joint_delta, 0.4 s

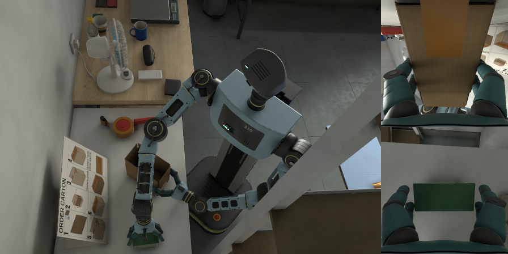R joints 72 9 -101 47 89 -48 79, 612 -33 70, 22 26 -94, 76 -65 0, 112, tips 19 -71 128, 19 70 129, -19 71 128, -19 -71 128. L joints 13 9 -55 69 134 -38 147, 379 -163 96, 16 -99 0, 99 16 0, 105, tips 19 60 131, 19 -61 131, -19 -62 132, -19 61 131. Torso joints 759. Base. Camera 792 191 1489, -44 -27 -85, -66 75 10

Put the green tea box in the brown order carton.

R492492501485498506494500t500507503i500493503m500494503r500506503 L500500500500500500500485t500487502i500523504m500517504r500484503 B500500500
